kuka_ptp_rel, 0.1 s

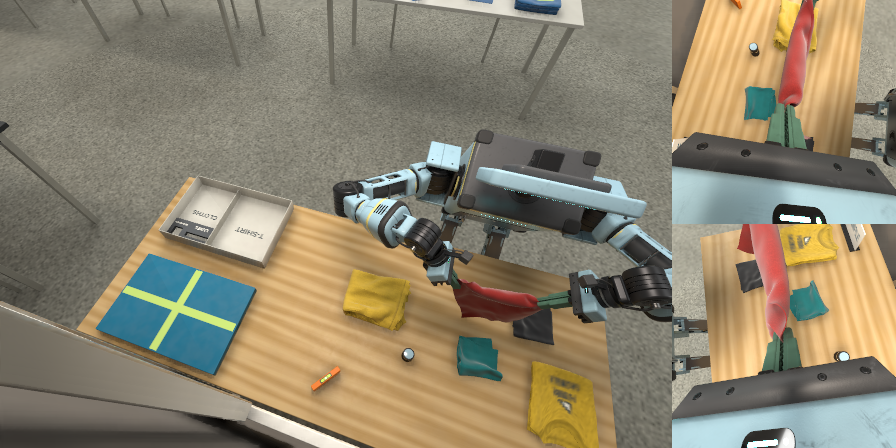R joints 132 53 -69 112 119 -76 -27, 464 -134 259, 9 62 -78, 99 -1 10, 2. L joints 136 40 -66 104 116 -82 -19, 471 75 304, 8 -59 -80, -99 0 -11, 2. Torso joints 312. Base. Camera 908 -321 1136, -51 -19 -84, -32 95 -2

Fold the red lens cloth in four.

R: PTP_REL {A1 1.71, A2 -1.23, A3 -0.05, A4 -1.03, A5 -0.37, A6 -2.33, A7 0.87}
R: GRIP(0.0)
L: PTP_REL {A1 -1.64, A2 1.15, A3 0.42, A4 1.10, A5 -0.04, A6 1.44, A7 -0.65}
L: GRIP(0.0)
